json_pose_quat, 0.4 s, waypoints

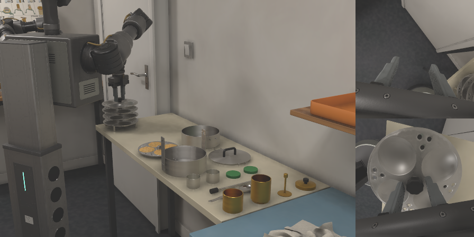R 506 25 957, 0 0 -100, 99 -11 0, 41. L 539 395 1078, 42 6 -91, 14 -99 0, 60. Base. Camera -1203 -1270 1455, 84 47 -28, 48 -88 -1
{"right": {"position": [0.506, 0.025, 0.957], "rotation": [0.000, -0.746, -0.666, 0.000], "gripper": 0.041}, "left": {"position": [0.539, 0.395, 1.078], "rotation": [0.014, -0.974, -0.068, -0.216], "gripper": 0.060}, "base": [0.000, 0.000, 0.000]}

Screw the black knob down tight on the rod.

{"right": {"position": [0.506, 0.024, 0.956], "rotation": [0.000, -0.384, -0.924, 0.000]}, "left": {"position": [0.539, 0.394, 1.078], "rotation": [0.014, -0.974, -0.068, -0.217]}}
